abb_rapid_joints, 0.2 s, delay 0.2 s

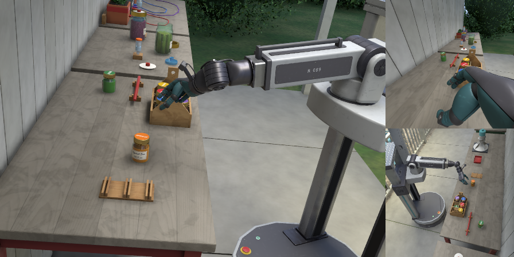R joints 9 82 16 -51 -62 133, 626 -229 969, 61 -23 -76, -36 -93 -1, 62, tips 15 9 122, 24 85 123, 7 86 123, -9 31 78, -18 32 70. Torso joints 683. Base. Camera 1139 926 1523, -43 -78 -45, -90 42 12
MoveAbsJ [9.0,81.9,15.7,-51.2,-62.5,133.1], vmax, fine, tool0;
g_MoveTo 61.5;
Set_thumb [15.4,9.0,122.1];
Set_index [24.2,85.3,122.9];
Set_middle [6.6,85.8,122.9];
Set_ring [-8.5,31.3,78.2];
Set_little [-18.0,32.2,69.9];
Set_torso [682.6];
Set_base [0.0,0.0,0.0];

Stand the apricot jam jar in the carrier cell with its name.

MoveAbsJ [4.7,77.4,20.4,-52.1,-51.1,130.1], vmax, fine, tool0;
g_MoveTo 61.3;
Set_thumb [15.4,8.8,122.1];
Set_index [24.1,85.5,122.9];
Set_middle [6.6,85.7,122.9];
Set_ring [-8.6,30.7,77.2];
Set_little [-17.9,32.4,70.6];
Set_base [-0.1,0.2,0.0];
